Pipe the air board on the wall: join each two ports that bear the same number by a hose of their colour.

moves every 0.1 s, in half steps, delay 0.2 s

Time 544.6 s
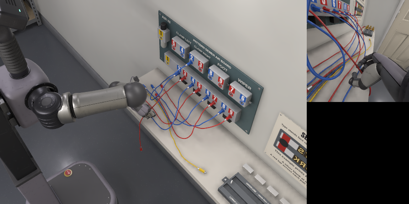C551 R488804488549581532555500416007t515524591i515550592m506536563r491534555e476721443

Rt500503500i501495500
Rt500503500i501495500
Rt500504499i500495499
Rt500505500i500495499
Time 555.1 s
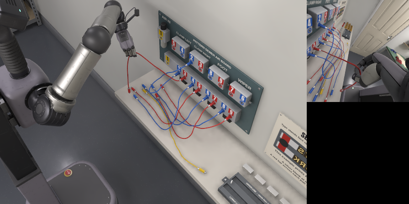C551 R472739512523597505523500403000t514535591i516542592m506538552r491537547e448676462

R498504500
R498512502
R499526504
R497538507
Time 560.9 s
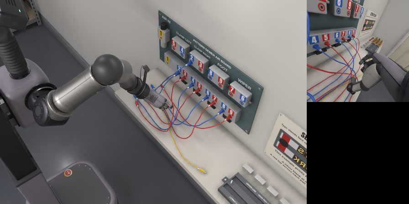C551 R502771474533587537574500433028t513511590i513568591m506536563r491534556e461675429

R482494499500490498500t501512500i501488500
R465490496498478498500
R451486497498468500500t501508500i501495500
R443486502498460500500t500501500
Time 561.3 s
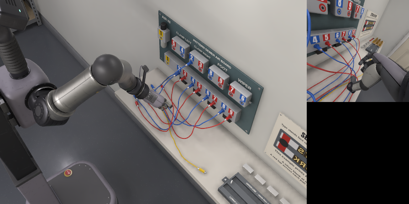C551 R501771474533587538576500435021t514515591i514563591m506536563r491534556e461675428

R443486512498458500500t499495499i500498499m500500499r500500499
R450490525498456500500t500496500i500498501m500501500r501500500
R454496537496454501500t501502500i500498501
R457502546496454501500
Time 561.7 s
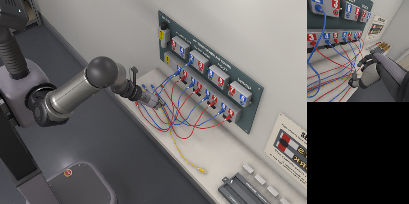C551 R493769474524587543588499452013t514521590i514557591m506536562r491534555e458672423

R459506554498456498500t500503500
R455512557498456498500t500502499i501496498m500500499r499500499
R451518557498456500500t500501500i500500499m499500500r499500500
R449524554498456500500i500501500
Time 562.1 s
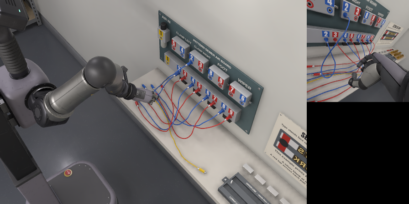C551 R485769481513588546597498476011t515522591i514555592m506537563r492534555e457671423

R446528550498456500500
R444532542498456500500
R445534536498456500500
R453536531498456500500
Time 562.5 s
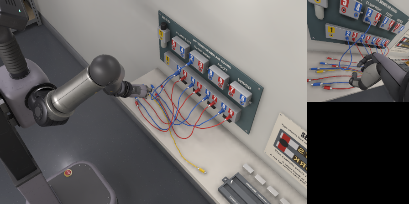C551 R477773490501589546600498502010t515524591i515555591m505537562r491534555e460674427

R460538529498456500500
R473542529498456500500
R484546533498456500500
R498552535496454499500
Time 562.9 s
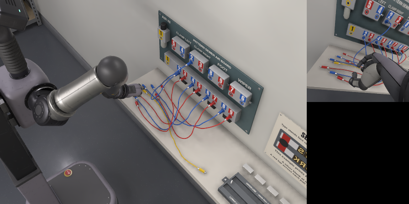C551 R468779496489589544596498528010t515524591i515555592m505537562r491534555e464680431

R507556539496454499500
R515560540498454498500
R521562541498456500500
R527564538498462500500
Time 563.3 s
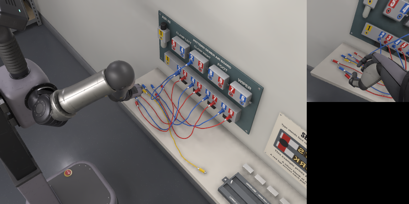C551 R466788501478590537585499553010t515524591i515555592m505537562r491534555e469687433

R530562533498470500500
R525554528498480500500
R520540521
R510522512500496500500
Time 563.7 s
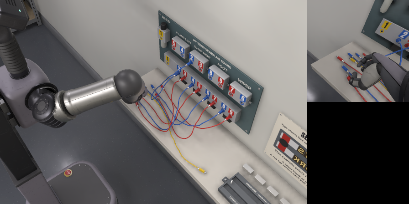C551 R471799508470590530570500571010t515524591i515555592m505537562r491534555e474699435

R503508508
hold
hold
hold
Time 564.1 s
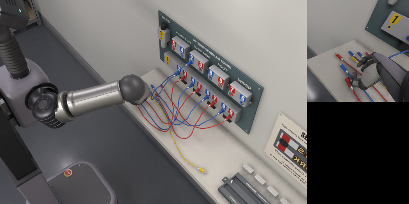C551 R473804510468591528567501574010t515524591i515555592m505537562r491534555e475705436

R486510511
R475520521500502498500
R467532530
R467534532
R476534523
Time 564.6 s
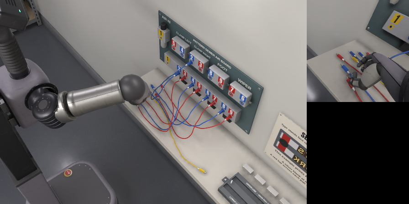C551 R472806512468591528567500574010t515524591i515555592m505537562r491534555e475706438

R486528511502502500500
R496520503
R500510502
hold
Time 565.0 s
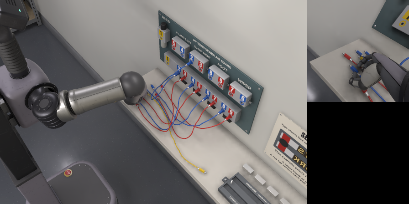C551 R468812516469591528568500574010t515524591i515555592m505537562r491534555e475711445

R500502502
Ri499501501
Rt500505500i500496501
hold
Ri500496501
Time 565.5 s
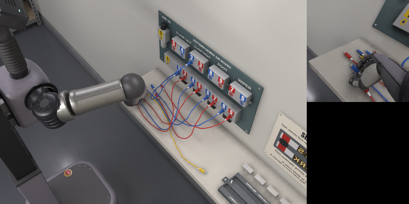C551 R468813516469591529568499573009t515524591i515554591m505537562r491534555e475713445

Ri500495500
Rt500499500i501495500
Rt500501498i501496498
Rt501511493i502487492m501500498r500500498
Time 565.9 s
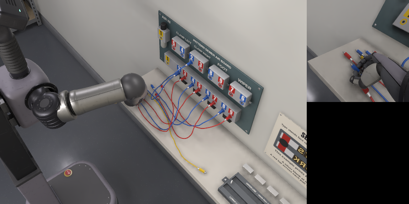C551 R468813516470591529568499573003t515528591i515551592m505537562r491534555e475713445

Rt502515492i503486491m501500497
Rt502512495i501489494r500500497
R498500500t502512495m500500497
R498494500t502513494i502488493m500500497r500500498
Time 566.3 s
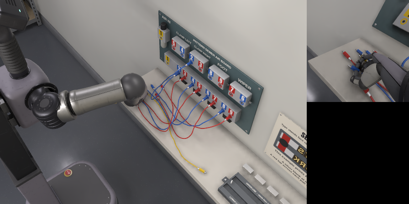C551 R468813516469591529568499573001t514529589i519547591m505537561r491534554e475713445

R498482500t503514493i503487493r500501498
R500468500t503515492i503486492m500500498
R501456504
R500460502t503516491i504485490m500500498r500501498
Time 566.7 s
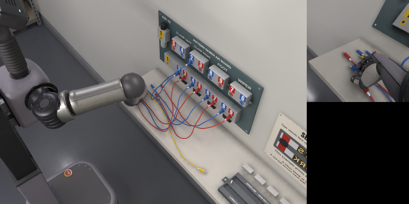C551 R468812516469591529568500573001t514529590i516547591m506537557r491534551e475712445

R500474502t502512494i503488493m500500498
Rt502511495i502490494m500500498r500501498
Rm500501498r500501498
hold
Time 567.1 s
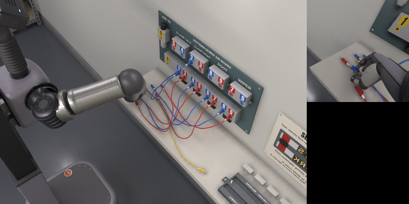C551 R468806516469591529568499573000t514529590i515547592m506537555r491535549e474706444

hold
hold
R498496500
R495490497500502500500
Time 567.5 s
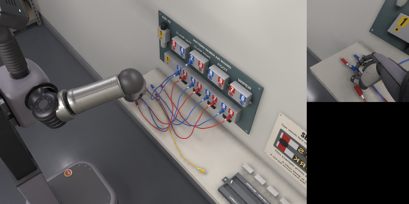C551 R469806516469591529568500573001t514529590i517547592m506538553r491536547e474706444

R493480493498506500500
R490468490498516502500
R487460484497526507500
R486454480497536509500
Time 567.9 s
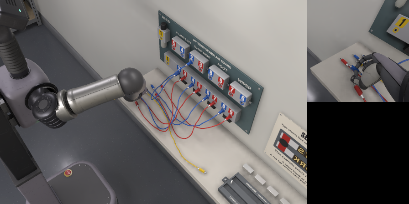C551 R468804516470591530569500572001t514529590i518547592m506538553r491536547e473704444

R486452480498542511500
R488452480498544511500
R490452479498546511500
R492450479496546511500e470444503
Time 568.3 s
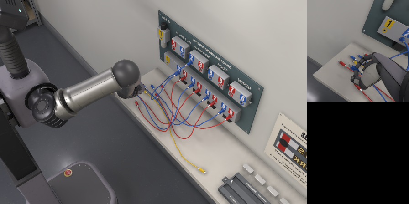C551 R466797513471590534581504559001t514529590i518547592m506538553r491536547e470695445

R493450481496548511500
R493450481496548511500
R495450483498546511500
R497450482498546511500
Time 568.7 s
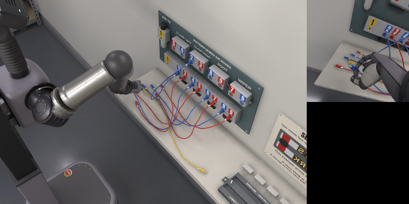C551 R466789510476588540593510534001t514529590i518547592m506538553r491536547e465686446

R499450482498546511500
R501452482496546511500
R501452484496546511500
R503452485498546511500t503511494i500489493
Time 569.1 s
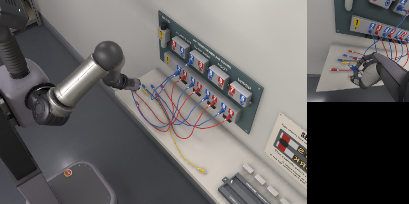C551 R465781507482588545598517507001t514529590i518547592m506538553r491536547e458676446

R506450487498546511500
R508450486498546511500
R510450486496546511500
R512452486496546511500
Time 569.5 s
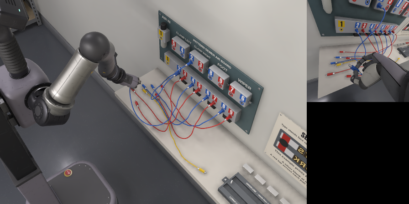C551 R466773504489587548595523480001t514529590i517547592m506538553r491536547e449668446

R514454487498546511500
R516456489498546511500
R519456491498544511500
R521456492496544511500
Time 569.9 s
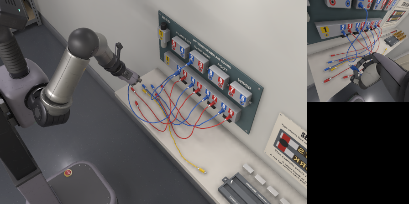C551 R469764502496588548585528455001t515529590i517547592m506538553r491536547e443663443

R523456494498544511500
R532454494498538511500
R544450496497532509500
R565446501499520504500
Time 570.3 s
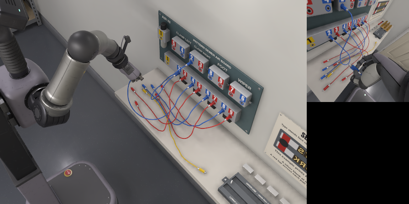C551 R473757500503588547568532435000t515529590i517547592m506538553r491536547e444662439

R585448507498512502500
R603458518
R612470527
R612488535t503512494i501488492
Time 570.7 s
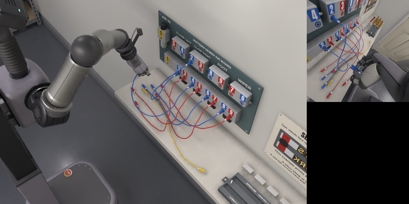C551 R485747500507589545556534425000t515529590i517547592m506538553r491536547e449665436

R606500538t504514492i502486490
R583506534t504516491i503484488
R559508526t504518489i504483487
R531504515t503520487i505481485
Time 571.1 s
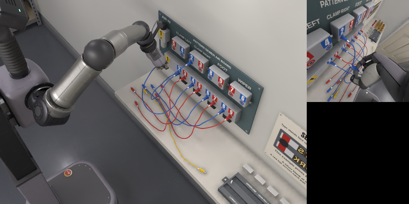C551 R502745505506589545556534424001t515529590i516547592m506538553r491536547e455671440

Ri505482486m500500499r500500499
Rt502516491i503486490
Rt502511494i502490493r500501499
Rt502511495
